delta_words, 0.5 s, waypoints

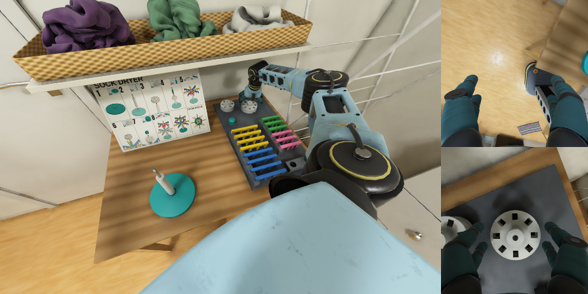R 164 522 684, 2 95 31, 100 0 -8, 96, tips 19 -56 131, 19 56 131, -19 56 131, -19 -55 131. L -483 334 -68, 0 100 0, 79 0 62, 112, tips 19 66 131, 19 -66 131, -19 -66 131, -19 66 131. Base. Head -38 54. Camera 570, 0 81 59, 100 0 0

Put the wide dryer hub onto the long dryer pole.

R down 19 open 1t500500500i500500500m500500500r500500500 L right 0 tipaway 0 B500500500
